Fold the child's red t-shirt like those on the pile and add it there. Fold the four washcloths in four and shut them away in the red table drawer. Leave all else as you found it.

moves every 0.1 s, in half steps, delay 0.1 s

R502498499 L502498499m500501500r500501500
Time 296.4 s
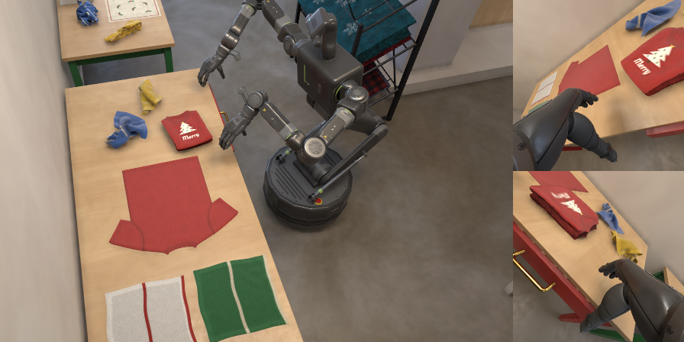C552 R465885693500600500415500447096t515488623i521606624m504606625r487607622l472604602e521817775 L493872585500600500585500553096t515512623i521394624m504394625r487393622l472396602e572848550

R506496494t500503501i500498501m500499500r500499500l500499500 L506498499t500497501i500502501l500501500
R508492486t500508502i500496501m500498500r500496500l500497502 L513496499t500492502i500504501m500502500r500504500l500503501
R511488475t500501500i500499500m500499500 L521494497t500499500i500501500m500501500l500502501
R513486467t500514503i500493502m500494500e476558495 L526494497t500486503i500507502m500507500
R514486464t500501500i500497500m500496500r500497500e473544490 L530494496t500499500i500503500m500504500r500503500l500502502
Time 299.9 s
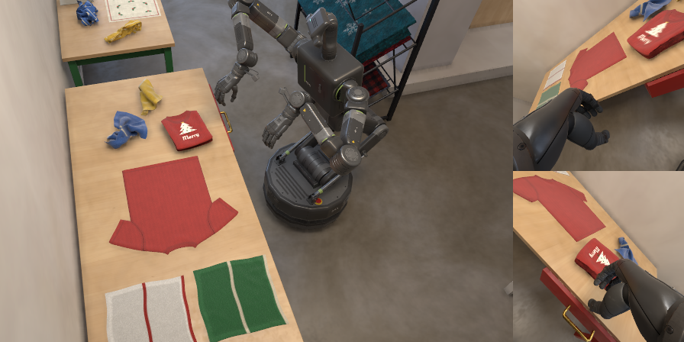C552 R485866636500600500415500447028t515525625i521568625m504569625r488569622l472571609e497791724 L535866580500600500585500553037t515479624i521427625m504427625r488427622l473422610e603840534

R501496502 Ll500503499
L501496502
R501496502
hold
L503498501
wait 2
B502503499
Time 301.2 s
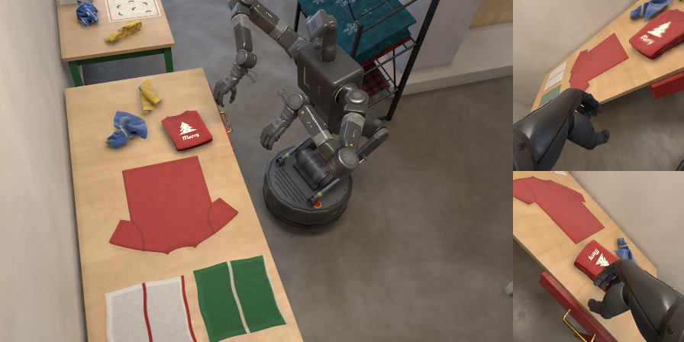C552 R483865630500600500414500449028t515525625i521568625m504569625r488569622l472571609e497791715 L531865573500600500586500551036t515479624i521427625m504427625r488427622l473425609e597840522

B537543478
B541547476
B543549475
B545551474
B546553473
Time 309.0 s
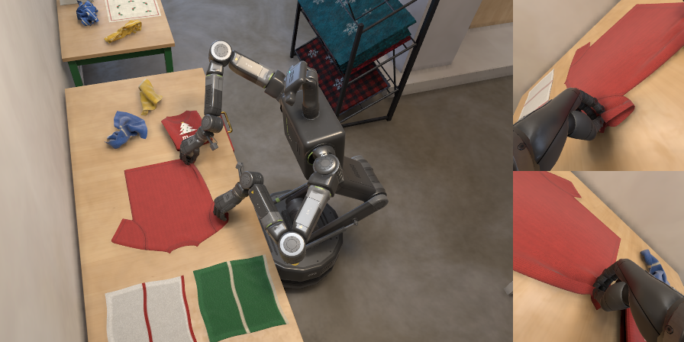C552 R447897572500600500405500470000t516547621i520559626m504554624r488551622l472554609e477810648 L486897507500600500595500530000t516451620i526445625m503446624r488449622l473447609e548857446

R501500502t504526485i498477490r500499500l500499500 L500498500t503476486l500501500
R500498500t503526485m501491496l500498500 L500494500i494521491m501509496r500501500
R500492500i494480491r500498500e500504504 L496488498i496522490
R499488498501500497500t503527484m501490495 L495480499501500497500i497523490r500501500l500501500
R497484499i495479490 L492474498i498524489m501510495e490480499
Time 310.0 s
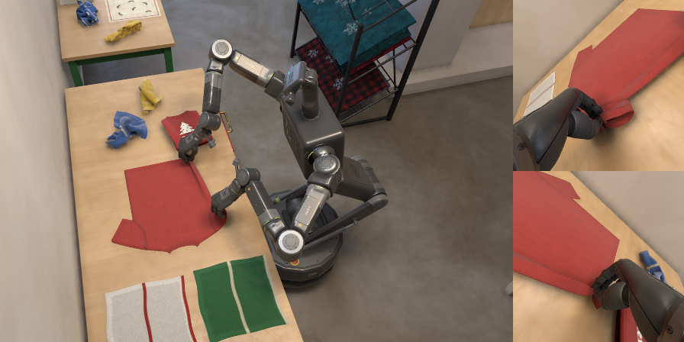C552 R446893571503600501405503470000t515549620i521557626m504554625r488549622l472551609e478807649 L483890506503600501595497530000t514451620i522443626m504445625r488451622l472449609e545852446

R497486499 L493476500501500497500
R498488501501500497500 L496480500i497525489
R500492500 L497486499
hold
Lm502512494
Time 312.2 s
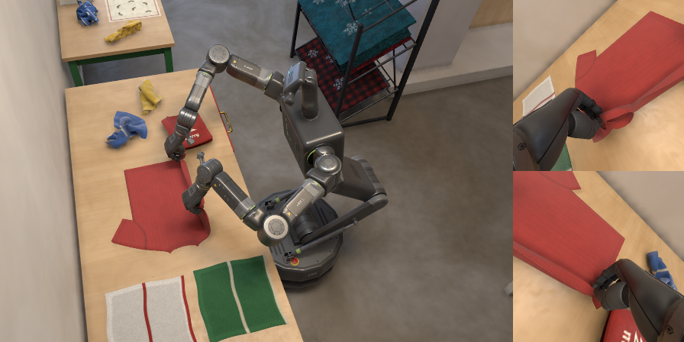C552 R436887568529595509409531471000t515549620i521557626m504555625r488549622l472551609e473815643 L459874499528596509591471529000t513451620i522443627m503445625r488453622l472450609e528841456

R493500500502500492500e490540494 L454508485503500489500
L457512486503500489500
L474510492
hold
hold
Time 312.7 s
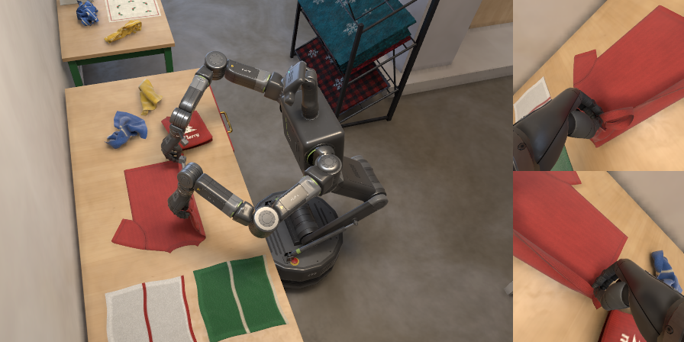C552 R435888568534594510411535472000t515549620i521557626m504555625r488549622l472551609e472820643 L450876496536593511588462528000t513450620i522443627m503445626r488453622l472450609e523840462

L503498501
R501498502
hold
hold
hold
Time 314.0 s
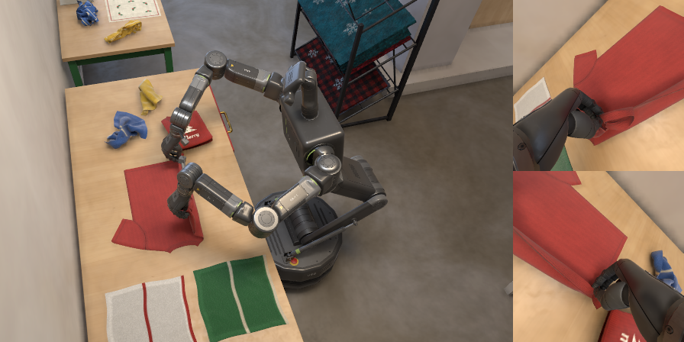C552 R435887568534594510411535472000t515549620i521557626m504555625r488549622l472551609e472820643 L450876496535593511589463528000t513450620i522443627m503445626r488453622l472450609e522841461

R520496507 L520496507 B509500500
R523498507 L525498506 B511500501
R526500508 L526500508 B512500501
R528498509 L528498509 B513500501
R531496510 L529496511 B514500500
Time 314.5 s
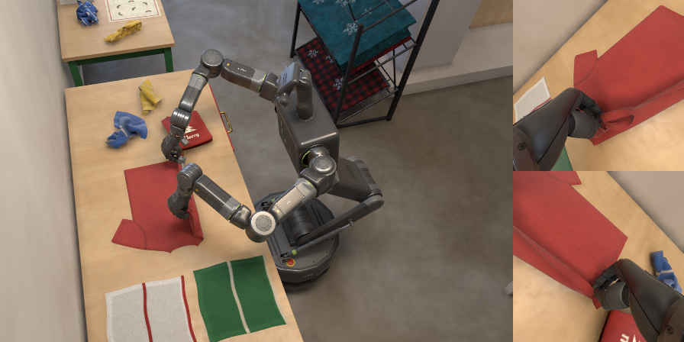C552 R435888568533594510411535472000t515549620i521557626m504555625r488549622l472551609e467819644 L449876496535593511589463528000t513450620i522443627m503445626r488453622l472450609e519842456

R532496511 L532496511 B515500500
R535498512e505504516 L535498512 B516500500
R535498512 L534498510 B516500501
R535498512 L534498510 B516500501
R537496511 L537498511 B517500500
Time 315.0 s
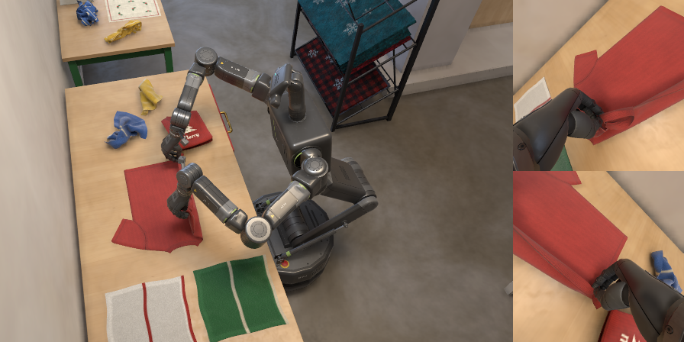C552 R435888568533594510411535472000t515549620i521557626m504555625r488549622l472551609e462819646 L449876496535593511589463528000t513450620i522443627m503445626r488453622l472450609e516843452

R535498512 L537498511 B517500500
R535498512 L535498512 B516500500
R534500510 L532498511 B515500501
R535498512e504504511 L532496511 B515500501
R531498510500502500500 L531496510 B514500501
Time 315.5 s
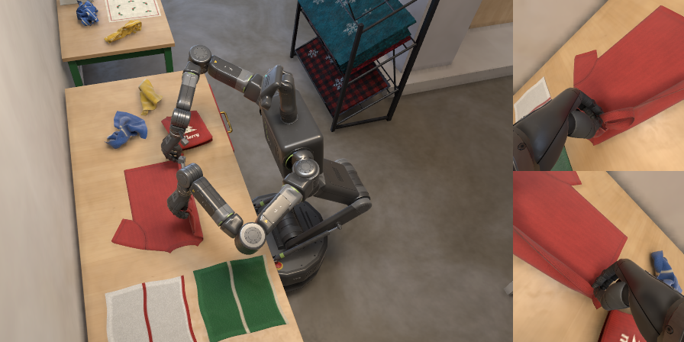C552 R435888568533594510411535471000t515549620i521557626m504555625r488549622l472551609e455817648 L450876496535593511589463528000t513450620i522443627m503445626r488453622l472450609e511844447

R527498510 L527498510 B513500500
R524496509 L524498509 B511500500
R523498507 L523498507 B510500500
R522498506 L522498506e507494496 B509500500
R516498504 L516498504 B507500500
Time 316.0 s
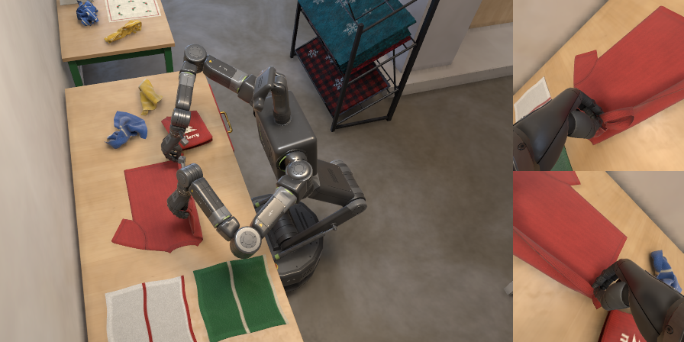C552 R435887568533594510411535472000t515549620i521557626m504555625r488549622l472551609e450817648 L450876496535593511589463528000t513450620i522443627m503445626r488453622l472450609e507845443

R511498503 L511498503 B505500500
R509498504 L508498502 B503500500
L505496501500502500500
R503498501
hold
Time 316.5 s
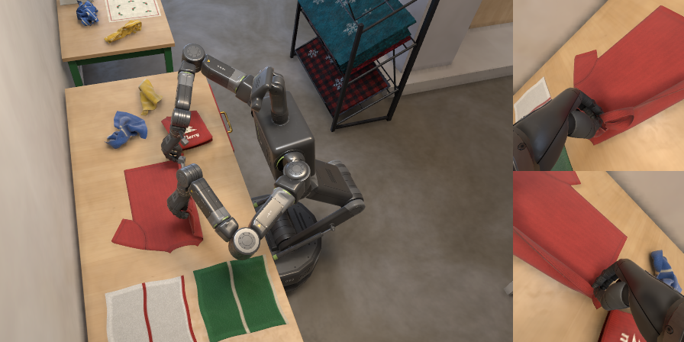C552 R435887568534594510411535472000t515549620i521557626m504555625r488549622l472551609e448817648 L450876496535593511589463528000t513450620i522443627m503445626r488453622l472450609e506844441

hold
hold
hold
hold
hold
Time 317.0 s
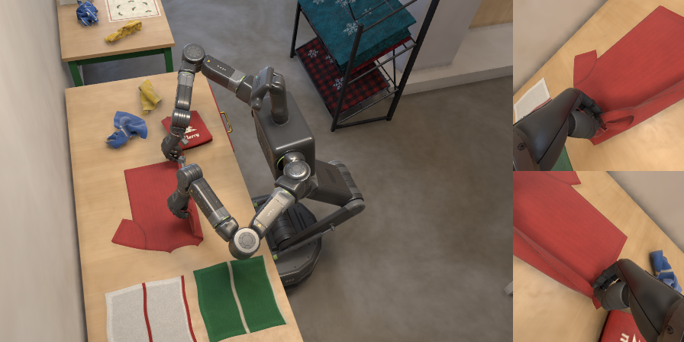C552 R435888568534594510411535472000t515549620i521557626m504555625r488549622l472551609e448817648 L450876496535593511589463528000t513450620i522443627m503445626r488453622l472450609e506844441

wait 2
R497498499501500497500 L495502499
R494500497501500495500e497488488 L488506495501500497500
R487502494504500491500e494486478 L477512493501500495500
R482504492506500490500i498477489e493484476 L471514489502500492500
R482506492505500488500e492490475 L468518489502500492500
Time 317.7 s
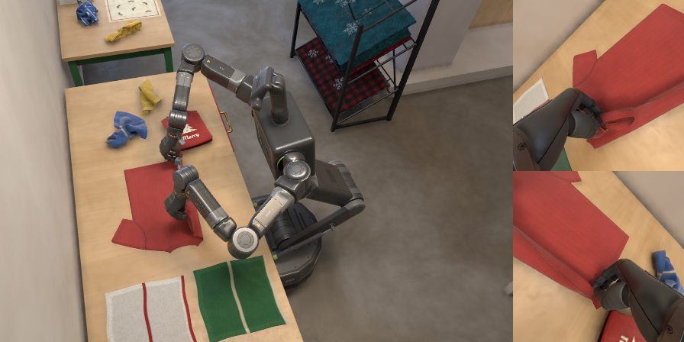C552 R433888568538592512412539473000t515549620i521557626m504555625r488549622l472551609e448815646 L446878495538592512588461527000t513450620i522443627m503445626r488453622l472450609e505844442

R483508494504500486500e492492475 L471522489502500492500
R485506495505500488500e492494475 L474524492501500495500
R488506495503500489500e493494476 L476524491501498495500
R488508495504500491500e491504477 L477524493501500495500
R488510495504500491500e491510480 L477528493501500495500
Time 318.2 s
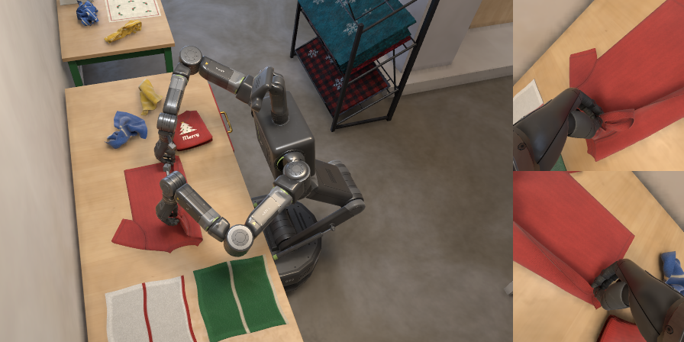C552 R429890566548587515417550474000t516549620i523557626m505555625r488549622l472551609e446813639 L439884492544589513585454527000t513450620i522443627m503445626r488453622l472450609e500847446

R489510497504500491500e491510480 L477530493502500496500
R492512498501500490500e492510482 L480532493502500496500
R493510500502500492500e493514488 L485528495502500496500
R496506498501500495500 L489518497501500497500
R500504500 L497510499
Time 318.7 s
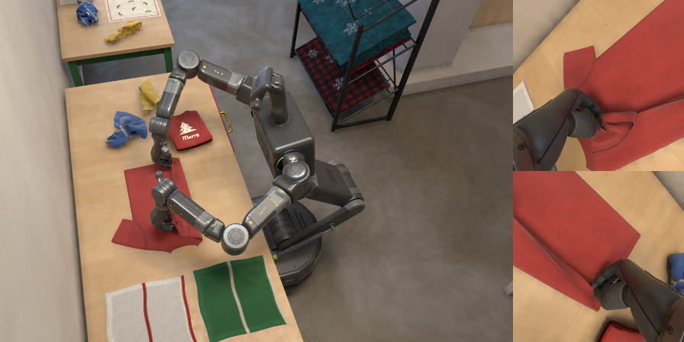C552 R426893565554583517421556475000t516549620i523557626m505555625r488549622l472551609e444815636 L434891491547587515583450526000t513450620i522443627m503445626r488453622l472450609e499849448

hold
hold
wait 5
R503496501499500503500t504525485 L503496501499500503500
R503494501499500505500t503518490i497482492m500491495r500501500l500501500 L503494501499500505500t505482490i498521491m502509495r500498500l500499500
R503494501497500511500t501502499i497492496m500497498r500506500l500505500 L501494502496500509500t503499499i499509496m501502498r499492500l499494500
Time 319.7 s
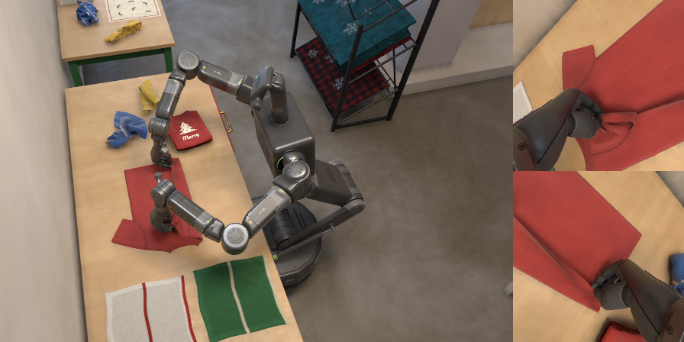C552 R427893565554583517421556475000t516549620i523557626m505555625r488549622l472551609e444816636 L434892491547587515583451526000t513450620i522443627m503445626r488453622l472450609e499849448

R501494502495500515500t499489504i498499499m500502500r500508500l501506500 L500494500495500512500t502510503i500502498m501499499r500491500l500492500
R500494500494500517500t499483504i498503499m500505500r500508500l501507500 L500494500496500514500t503518505i502495499m500494500r500486501l501492500
R500494500496500516500t500484504i499501499m500504500l500505500 L499494498496500514500t503517505i500499499m501499499r500495500l500495500
R499496498496500516500t500487502i499506500m500506500r500507500l500507500 L497494499496500514500t502516502i500493500m500493500r500493500l500492500
R497496499494500517500t500497500i500503500m500502500r500503500l500504500 L496496500495500515500t500504500i500498500m500498500r500499499l500495500
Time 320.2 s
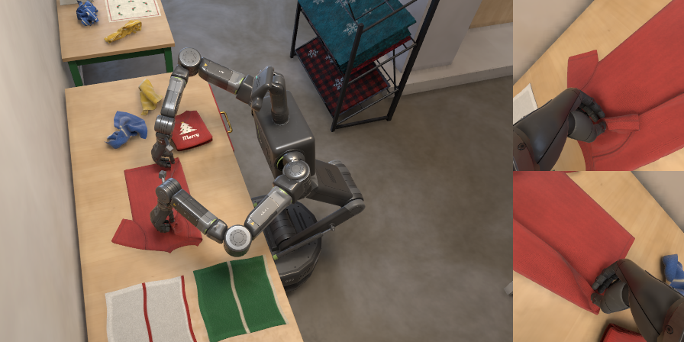C552 R426893565543589514415545473011t515533625i521559625m504559625r488559622l473560609e445813639 L433891490537592512588461527011t515467625i521441625m504441625r487440622l472441609e501849446

R497496499494500517500t500496500i500505501m500505500r500506500l500507500 L495496499495500515500t500505499i500493500m500493500r500493500l500491500
R497496499494500517500t500500499i500502500m500502500r500502500l500503500 L495496499495500515500t499499500i500498500m500498500r500497500l500497500
R495496499495500519500t500496500i500505500m500505500r500505500l500506500 L494498497496500516500t500505500i500493500m500493500r500493500l500493500
R494498497493500520500t500499500i500502500m500502500r500502500l500502500 L494498497496500516500t500502500i500498500m500498500r500498500l500498500
R492498498493500523500t500496500i500504500m500504500r500504500l500504500 L488500495493500520500t500505500i500495500m500495500r500495500l500495500
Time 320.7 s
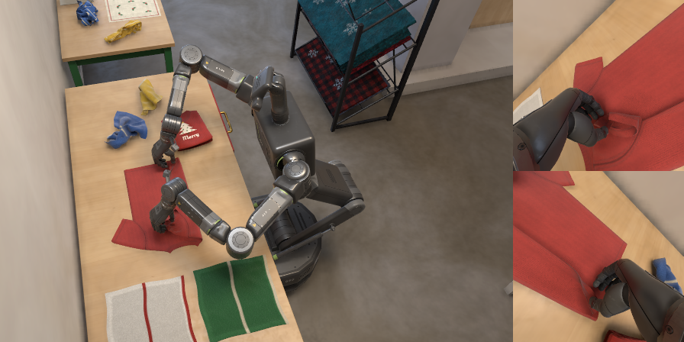C552 R424892565530595509409531472020t515529624i521564625m504564625r488565622l472567609e447812641 L431891490527596508592472529023t515472625i521434625m504434625r487434622l472432609e503850445

R491500496492500526500t500498500i500502500m500502500l500502500e501506509 L485500495493500523500t500502500i500499500m500499500r500498500l500498500
R486500496492500530500t500496500i500503500m500503500r500504500l500503500e501512509 L481504495492500526500t500504500i500496500m500496500r500496500l500496500e511508491
R485502495492500530500t500498500r500502500 L480506493492500526500t500502500i500498500m500498500r500498500l500498500
R485498495492500526500t500497500i500502500m500502500r500502500l500502500 L481500495494500522500t500502500i500497500m500497500r500498500l500498500
R492504498494500517500 L488504495496500516500m500499500
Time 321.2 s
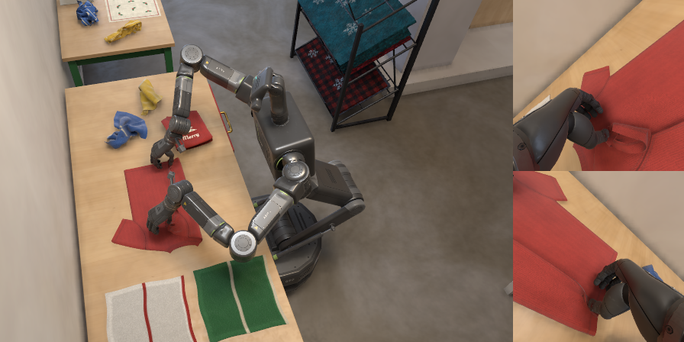C552 R420893563508600503405508470029t515525624i521569625m504569625r488570622l472571609e447813643 L426892488508600502595492530033t515477624i521429625m504429625r487428622l472426609e506852443

R495500499496500509500i500501500m500501500l500501500 Lt500501500
L497500499
L500498500
hold
hold
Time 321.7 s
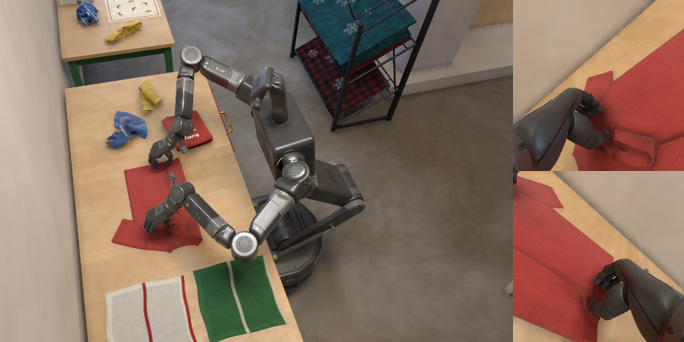C552 R418893563500600500405500470032t514523624i521570625m504570625r488571622l472572609e447814644 L423892488501600500596499530036t515478624i521427625m504428625r487427622l472426609e507853443

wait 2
R492500498 L504484502501500497500
R483500494 L508470507501500495500
R472502491 L516458512503500489500
R466500490 L523462516504500486500
R469498490 L535472521505500485500
R474496492 L546488527504500486500
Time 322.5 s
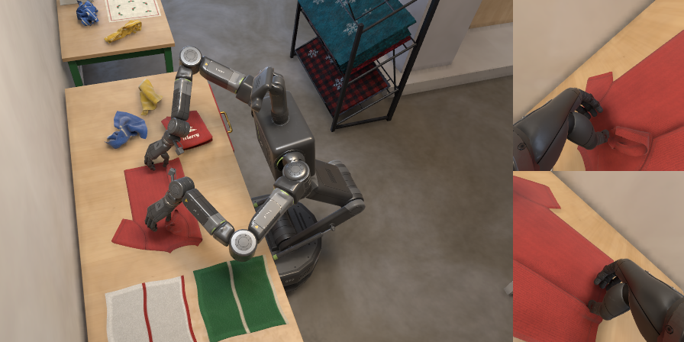C552 R412894561500600500405500470032t514523624i521570625m504570625r488571622l472572609e446814641 L427886490508600502595492530036t515478624i521427625m504428625r487427622l472426609e505849443

R479494492 L557496529505500488500
R480492493 L563498533505500488500e506496494
R483490494 L568498532505500488500
R485488495 L567498531503500489500
R485486495 L559498526503500489500
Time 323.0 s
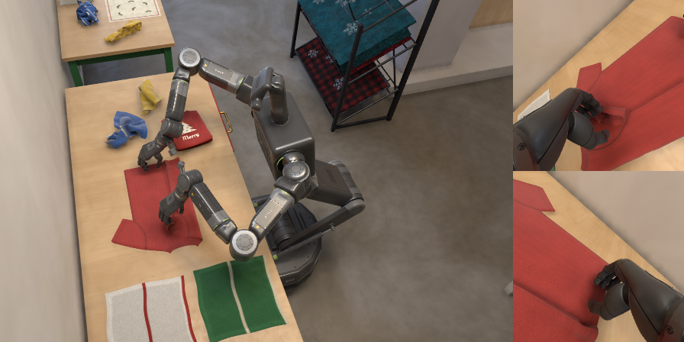C552 R407893559500600500405500470032t514523624i521570625m504570625r488571622l472572609e445814639 L442885498518598506594481529036t515478624i521427625m504428625r487427622l472426609e506849442

R485484495e498504497 L552500521503500489500
R485480495e500498500 L540502516504500491500
R485474497e501494497 L529504511501500495500
R486458496 L524510509
R486444496 L523518507
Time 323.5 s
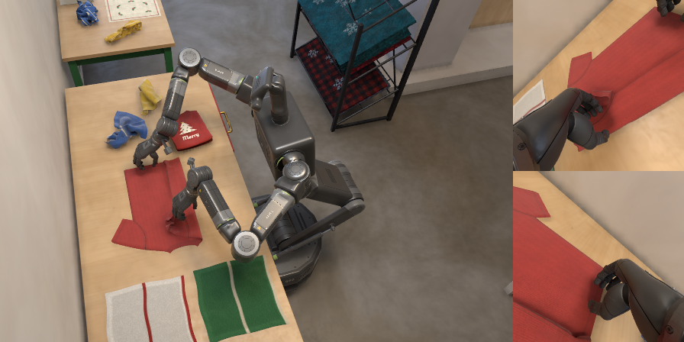C552 R403889558500600500405500470032t514523624i521570625m504570625r488571622l472572609e445813638 L452885502524597508592475529036t515478624i521427625m504428625r487427622l472426609e507849441

R488432495 L519524505
R488428495 L515528503
R491434496e509476499 L510526501
R494448497e506486503 L505520501
R497470499
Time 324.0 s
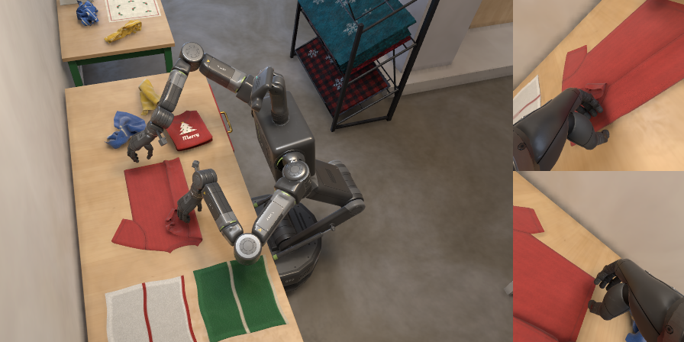C552 R400873557500600500405500470032t514523624i521570625m504570625r488571622l472572609e448806638 L456892503525597508592474529036t515478624i521427625m504428625r487427622l472426609e510853441

L501502502
hold
hold
L496498498499500505500
L490500494497500511500
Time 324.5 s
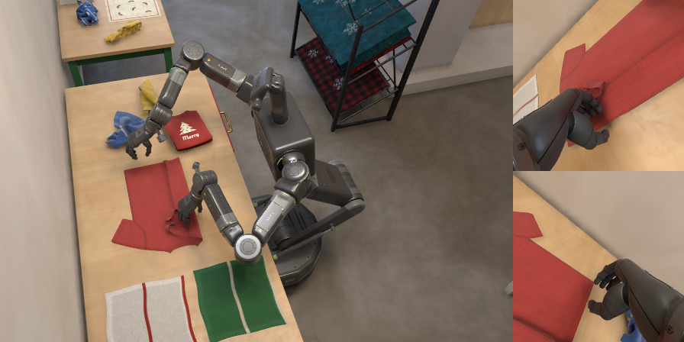C552 R399871557500600500405500470032t514523624i521570625m504570625r488571622l472572609e448805638 L456893503524597508592474529036t515478624i521427625m504428625r487427622l472426609e510853441

L482504489494500517500
L477504488493500523500
L473504486493500523500
L472502484493500520500
L470502485495500515500
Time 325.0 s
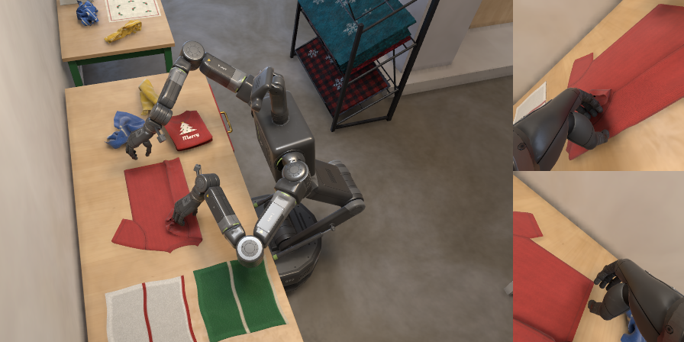C552 R399871557500600500405500470032t514523624i521570625m504570625r488571622l472572609e448805638 L449894499508600502595492530036t515478624i521427625m504428625r487427622l472426609e512855440

L470500485
L469500483499500505500e500494500
L469498483
L469498483499500505500
L469500486
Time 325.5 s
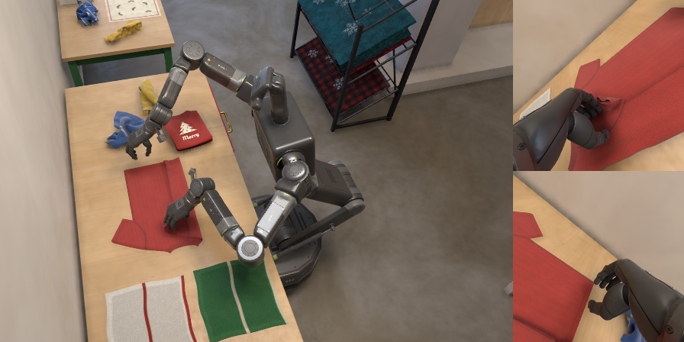C552 R399871557500600500405500470032t514523624i521570625m504570625r488571622l472572609e448805638 L441895495502600500595498530036t515478624i521427625m504428625r487427622l472426609e512854440

L468500484500500504500
L467498482499500503500
L466498481499500503500
L464496482
L463498480
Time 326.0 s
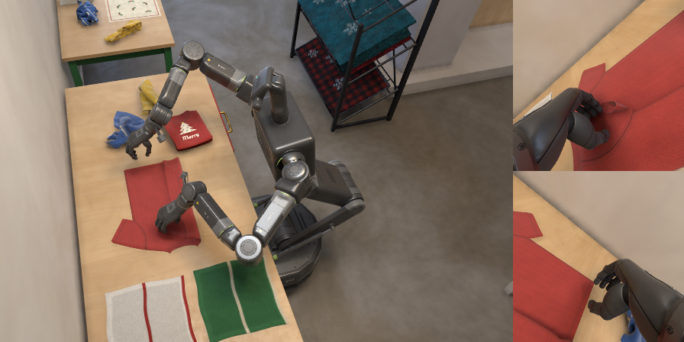C552 R399871557500600500405500470032t514523624i521570625m504570625r488571622l472572609e448805638 L433895491501600500595499530036t515478624i521428625m504428625r487427622l472426609e511854441

L463496480
L463498480
L461496481e484492509
L459498482e481492511
L455494482e476492514
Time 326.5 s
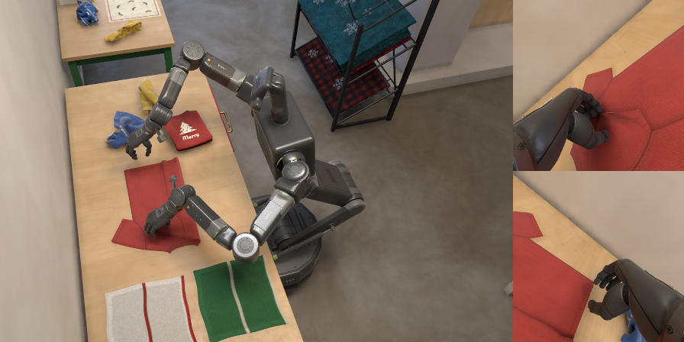C552 R399871557500600500405500470032t514523624i521570625m504570625r488571622l472572609e448805638 L422895486500600500595500530036t515478624i521428625m504428625r487427622l472426609e507853443

L451486484e473492518
L449474484
L450464485
L454458485
L459450489
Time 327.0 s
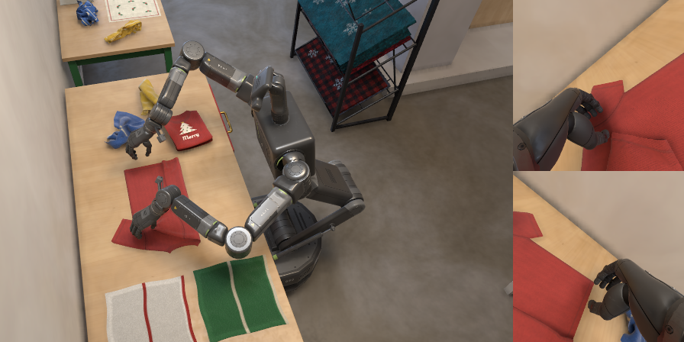C552 R399871557500600500405500470032t514523624i521570625m504570625r488571622l472572609e448805638 L410890482501600500595499530036t515478624i521428625m504428625r487427622l472426609e501851446

L463442492
L465434492
L469430495
L476436498
L484448500
